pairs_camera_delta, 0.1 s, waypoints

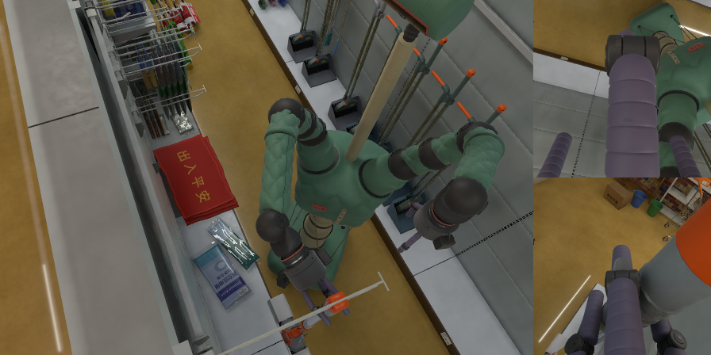R 157 306 870, 59 81 2, -18 15 -97, 44. L 372 149 960, -5 46 89, -93 -35 12, 102. Camera 1564, 5 -46 -89

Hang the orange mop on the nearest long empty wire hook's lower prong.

R: position x=-1 y=-2 z=+0 rotation rx=+0.3 ry=-1.0 rz=+0.5 grip=-9 | L: position x=+0 y=+0 z=+0 rotation rx=-0.1 ry=+0.0 rz=+0.0
